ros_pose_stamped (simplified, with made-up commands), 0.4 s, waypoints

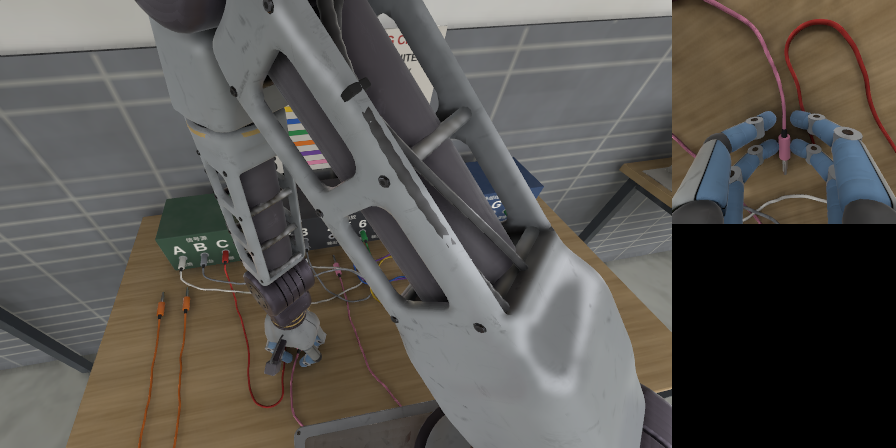R 497 210 13, -2 -2 -100, 40 91 -2, 15, tips 18 -16 146, 18 15 145, -18 15 145, -18 -14 145. Base. Head -10 47. Camera 250 176 637, 68 -12 -73, -17 -99 0
pose: {position: {x: 0.4969, y: 0.2104, z: 0.0133}, orientation: {x: -0.206, y: -0.978, z: 0.010, w: 0.008}}
gripper: {position: 0.0148}
thumb: {thumb_x: 0.0183, thumb_y: -0.0159, thumb_z: 0.1459}
index: {index_x: 0.0184, index_y: 0.0149, index_z: 0.1452}
middle: {middle_x: -0.0184, middle_y: 0.0145, middle_z: 0.1448}
ring: {ring_x: -0.0184, ring_y: -0.0143, ring_z: 0.1454}
base: {forward: 0.0000, left: 0.0000, turn_left: 0.000}
head: {pan: -0.171, tilt: 0.816}

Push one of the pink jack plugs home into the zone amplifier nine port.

pose: {position: {x: 0.4968, y: 0.2100, z: 0.0092}, orientation: {x: -0.207, y: -0.978, z: 0.010, w: 0.009}}
gripper: {position: 0.0055}
thumb: {thumb_x: 0.0183, thumb_y: -0.0091, thumb_z: 0.1465}
index: {index_x: 0.0184, index_y: 0.0119, index_z: 0.1465}
middle: {middle_x: -0.0184, middle_y: 0.0173, middle_z: 0.1466}
ring: {ring_x: -0.0184, ring_y: -0.0126, ring_z: 0.1462}
base: {forward: 0.0000, left: -0.0001, turn_left: 0.000}
